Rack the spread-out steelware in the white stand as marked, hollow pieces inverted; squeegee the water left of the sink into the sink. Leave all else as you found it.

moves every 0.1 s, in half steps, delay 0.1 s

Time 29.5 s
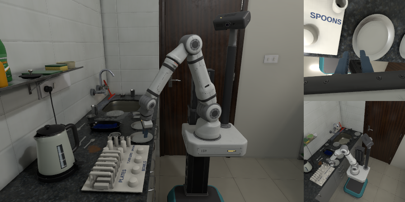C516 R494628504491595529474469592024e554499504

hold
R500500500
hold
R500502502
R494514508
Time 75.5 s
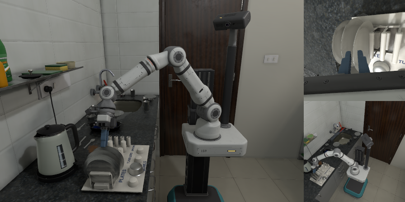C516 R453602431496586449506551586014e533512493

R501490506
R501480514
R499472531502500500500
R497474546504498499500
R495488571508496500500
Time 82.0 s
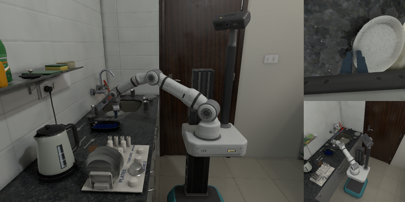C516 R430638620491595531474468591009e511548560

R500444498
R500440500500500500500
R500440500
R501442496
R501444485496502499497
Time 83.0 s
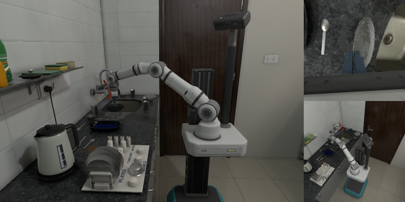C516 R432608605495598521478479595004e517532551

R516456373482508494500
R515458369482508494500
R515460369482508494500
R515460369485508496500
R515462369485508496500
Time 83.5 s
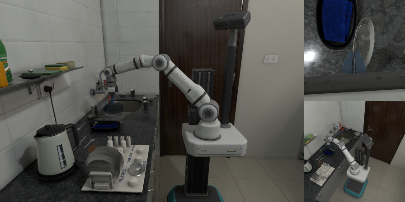C516 R436597571501600505484495599004e523521537

R515464369485508496500
R513466369486506495500
R515468367486506495500
R515470367485506496500
R515470369485508497500
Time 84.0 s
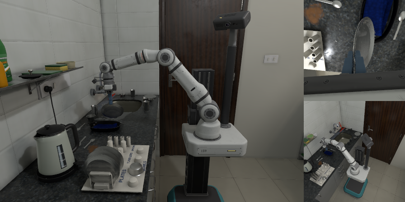C516 R440587535505600493490508599004e528513525

R515472367486508495500
R514472365486506495500
R512476365485506496500
R515478367485508496500
R515480367485508496500
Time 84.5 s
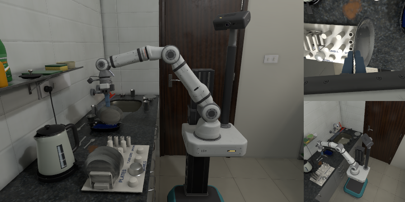C516 R444580500508598479497521598004e532510513

R514484365483508496500
R514488365483508496500
R515492367483508496500
R515498367480508495500
R513506369480510495500
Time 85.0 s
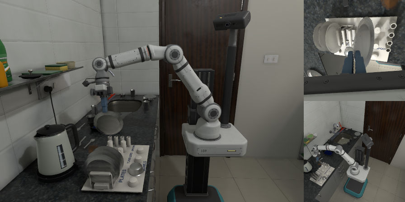C516 R448577464510593465505535594004e533511503

R511514386480510495500
R509518409483508496500
R504516441487506497500
R502514467491504498500
R501508485
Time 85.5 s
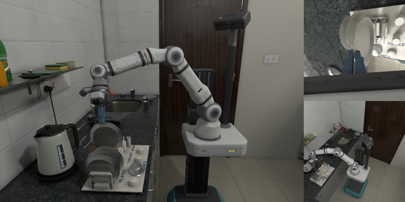C516 R451580440511586451514548587004e531513497

hold
hold
hold
R499504502496502499490
R497512503493502498500
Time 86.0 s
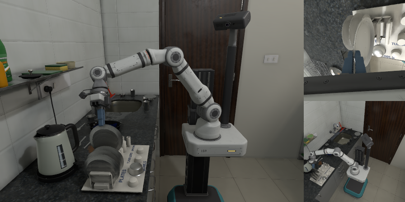C516 R451581439511586450514549586004e531513497

R499530502
R500550502
R502562500
R500564500
R500558500
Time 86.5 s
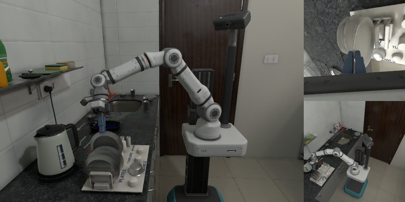C516 R451593439511584447515551585004e528515497

R500546500
R500532502
R500520500
R500508500
hold
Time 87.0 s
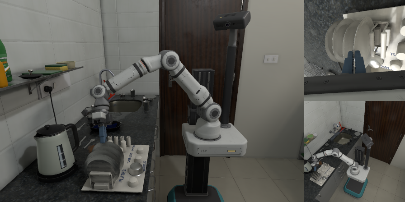C516 R451602439512584447515551585004e526517496

hold
hold
R500498500500500500510
hold
hold
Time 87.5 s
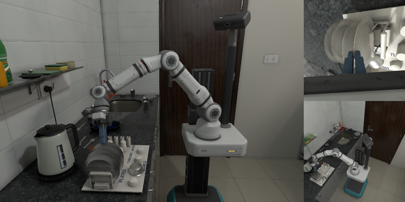C516 R451602439511584447515551585010e526517496

hold
hold
R498490507
R498478517
R500472535500498500500
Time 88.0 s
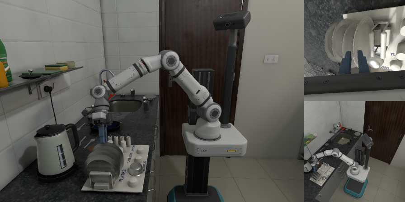C516 R451601440511584447515551585014e527517497

R503474555504494499500
R510488582507488496500
R518504607511482495540
R525514626513478493540
R527518635515476492540
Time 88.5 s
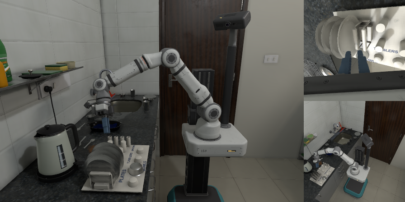C516 R453598461518587454507546589014e528514505

R528520639515476492540
R528518639515476492540
R528518639517474492540
R526518642517474494500
R526520642517474494500
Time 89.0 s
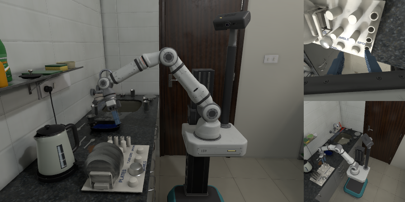C516 R460603498533590471490534594054e527514517

R526518642515476492500
R526518640515476492500
R524518642517474494500
R526518642517474494500
R524516642517476494500
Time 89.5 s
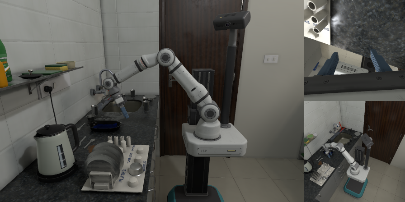C516 R467607535542590491470523593071e526516528

R522516643517476492500
R522518643517474492500
R524518640517474494500
R524516640515474494500
R522516643515474494500
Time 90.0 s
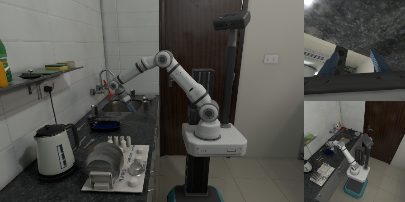C516 R473611573547587514451513586071e525519539

R521516643517476494500
R522516641517476494500
R522516641517474494500
R521516643517474494500
R520516641515474494500
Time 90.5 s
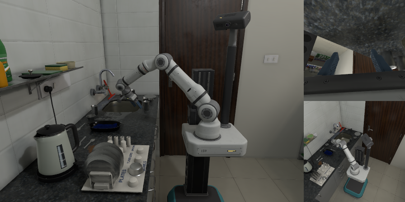C516 R479616611546581535434505575071e524525552

R520516639515474494500
R519514635515474494500
R515512620515478494500
R512510600513482495500
R506508568508488498500
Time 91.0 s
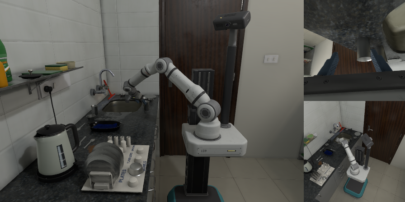C516 R485619645542573554420501560071e526533565

R504506540506492499500
R500502516
R499500504
hold
hold
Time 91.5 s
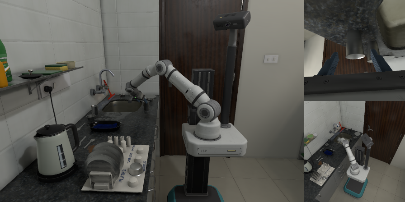C516 R485620653540571558417500556071e526534568

R507512511
R514526525500498500500
R522540538
R526548541
R526546539
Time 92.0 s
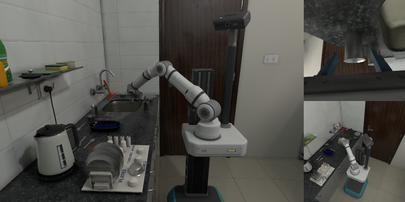C516 R489626659539571559417500555071e526539573

R522540532
R515526521
R509516512
R503506505
hold
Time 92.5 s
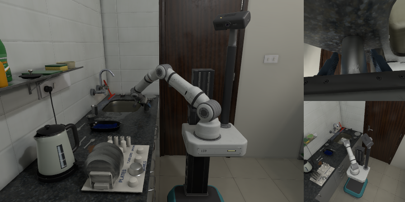C516 R493634665539571559417500555071e527543577

hold
R500500500500500502475
hold
R502500500500500500500
hold
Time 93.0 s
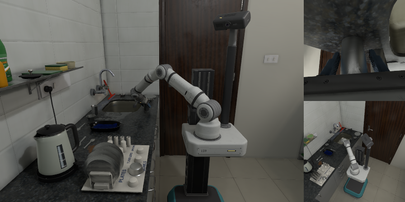C516 R493635666539571559417499555055e527543577

hold
hold
hold
hold
R500488498
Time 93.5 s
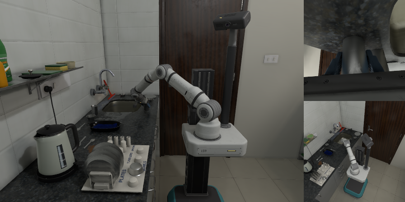C516 R493635666539571559417500555051e527543577

R499478496498500500500
R496474484489498505500
R492476467480498511500
R488478433467496516500
R481480404456494521500
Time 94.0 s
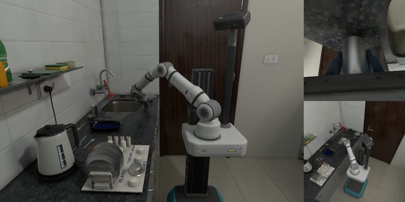C516 R492630660534579551416501554051e530535573

R477484380452492524500
R474490368452492524500
R473496365454494522500
R473500365456494521500
R475502362458494521500
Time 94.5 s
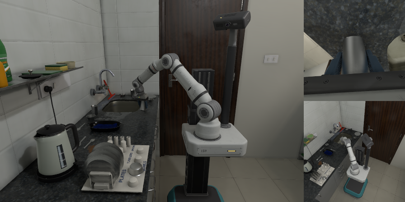C516 R486627628514598516412505547051e537521564

R475504362460494520500
R475508362459494518500
R473514365457494519500
R475516364456494521500
R475518364454494522500
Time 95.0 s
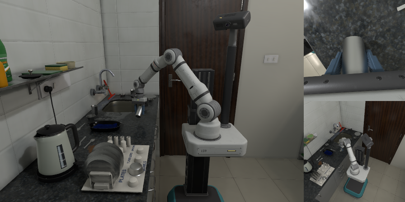C516 R479629592496598479409505540051e539516557

R477522372452492524500
R478526384452492524500
R483526412458494521500
R489522439466496514500
R496520466480498509500
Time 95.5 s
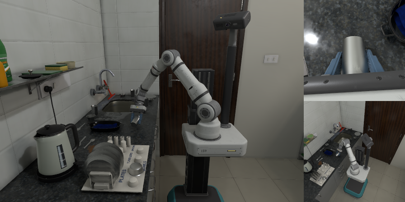C516 R474635563481580443406501533051e534520559

R498518484489498505500
R500514492
R500510498
hold
R500504500
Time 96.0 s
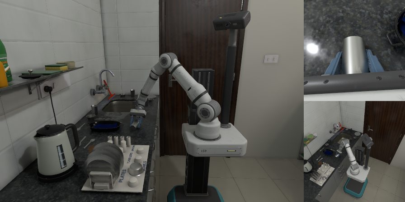C516 R473639560479575437405500532051e532523561

hold
hold
R500500500
hold
hold
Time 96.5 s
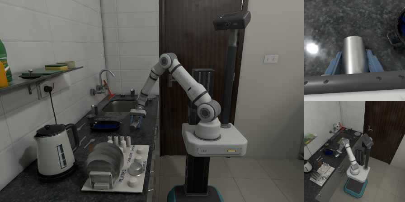C516 R473639560479575437405501532051e532523560

hold
R500500500500500500512
hold
hold
hold
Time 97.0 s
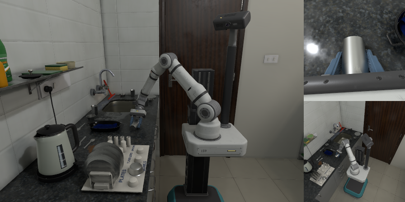C516 R473639560479575437405500532058e532523561

hold
hold
R500500500502500500500
R500502500510500498500
R500504498521500493500
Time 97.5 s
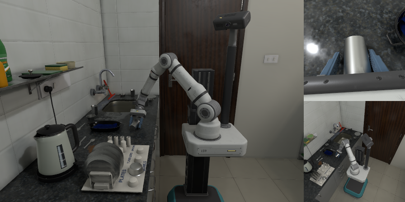C516 R473639560479575438405500532063e532522560

R501504496536500487500
R500502498548500484500
R500500500553500483500
R500500500555500480500
R498500500553500481500
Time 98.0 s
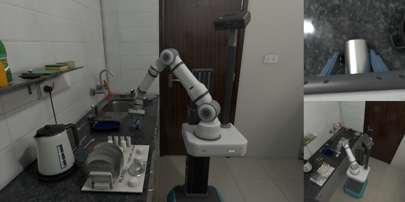C516 R473640559490595471405500533063e534514545

R498500499553500481500
R500500500553500481500
R500498500553500483500
R500498500553500483500
R500496500555500480500
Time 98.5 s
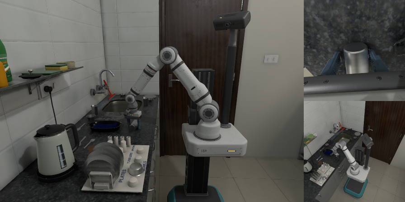C516 R473640559507598519405500532063e529514531

R498496500557500480500
R499496502557500482500
R498494500555500482500
R498492500553500481500
R500494498549500482500
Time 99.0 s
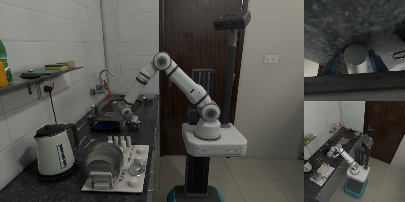C516 R473638559522573564405500532063e516524518

R500496498542500486500
R500496498529500491500
R500498500515500494480
R502500500508500498500
R500500500
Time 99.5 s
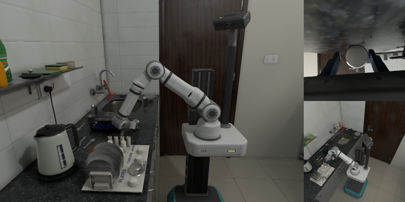C516 R473637559528550582405500532062e509532513

hold
hold
hold
hold
hold
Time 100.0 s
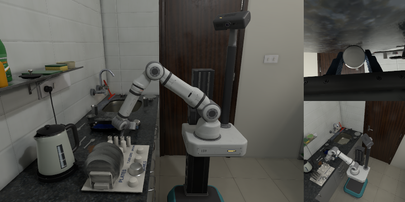C516 R473637559528550582405500532047e509532513

R502488500498500500500
R499476496496500501500
R493470479488500503500
R486470458477498506500
R477462430462498511500
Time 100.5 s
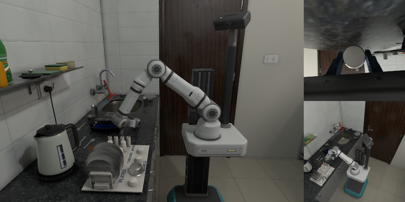C516 R472633556527555579405501532047e514526512

R471450406452498514500
R466442393446498515500
R462438388442498516500
R462434386443498518500
R462434386443498518500
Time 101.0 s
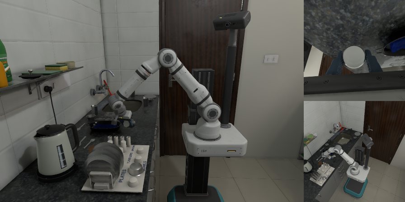C516 R463619530516588545404502529047e530512510

R462436386440498517500
R462440388440498517500
R463452392440498517500
R466462395440498517500
R469480405440498517500
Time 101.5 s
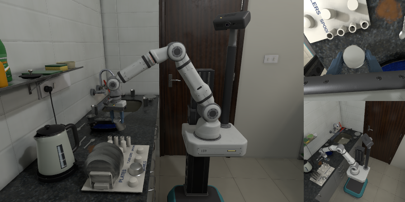C516 R454603500501600494404502526047e538507511

R474496418440498517500
R479512437448498515500
R483520455458500512500
R489520472471500509500
R494516485483500506500
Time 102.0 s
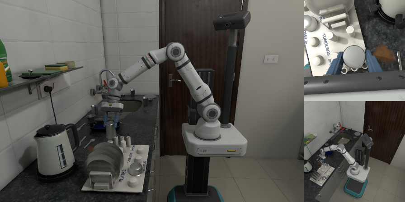C516 R448604482488586451403501524047e535508514

R499508494492500502500
R501504498
hold
hold
hold
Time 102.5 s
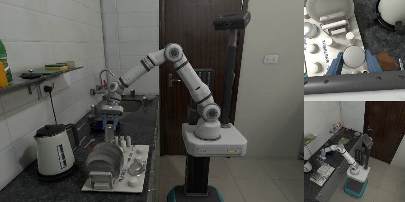C516 R447606481487584447403500524047e534509514

R501504494
R500508490
R500522490
R499538496499500502500
R500554500
